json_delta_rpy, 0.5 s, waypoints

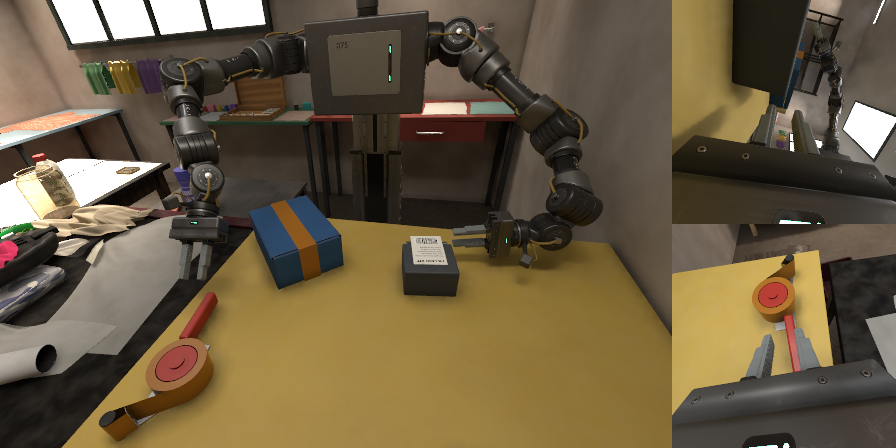R 764 -268 937, 74 9 -67, 12 -99 0, 30. L 473 288 879, 13 -99 -9, 2 -9 100, 24. Base. Camera 1167 187 1366, -80 -25 -54, -25 97 -8

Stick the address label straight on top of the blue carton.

{"right": {"rotation": {"roll": 0.1, "pitch": 0.1, "yaw": 0.1}}, "left": {"position": {"x": 6.3, "y": -46.7, "z": -3.0}}}
